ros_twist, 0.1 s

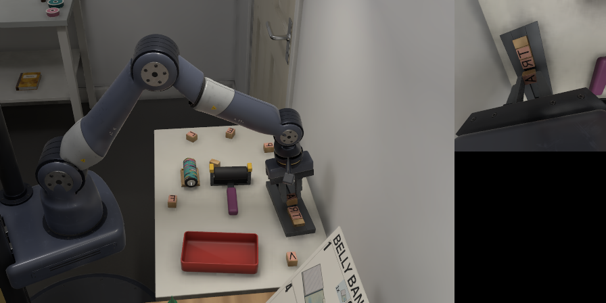R 568 -235 54, 13 -3 -99, -95 28 -13, 27. Base. Camera -64 -1048 1000, 37 69 -62, 88 -47 1

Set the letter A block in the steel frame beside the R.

twist: {linear: {x: -0.001, y: 0.001, z: -0.022}, angular: {x: 0.00, y: 0.00, z: 0.00}}
gripper: {position: 0.016}
cmd_vel: {linear: {x: 0.000, y: 0.000}, angular: {z: 0.00}}
